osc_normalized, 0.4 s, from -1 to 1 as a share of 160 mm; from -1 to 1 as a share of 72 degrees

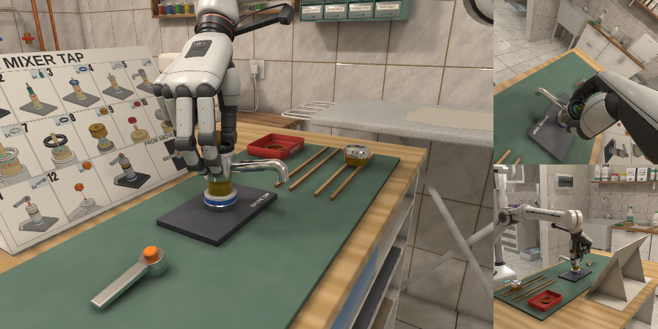R 603 358 107, -7 -3 -100, -41 91 0, 43, tips 21 33 177, 34 98 178, 9 97 178, -14 61 79, -31 59 72. Camera 181 697 296, 68 -65 -35, -69 -72 -2

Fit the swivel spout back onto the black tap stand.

[-0.008, 0.001, -0.071, 0.006, -0.008, 0.000, 0.59, 0.000, 0.000, 0.000, 0.000, 0.000, 0.000, 0.000, 0.000, 0.000, 0.000, 0.000, 0.000, 0.000, 0.000, 0.000]
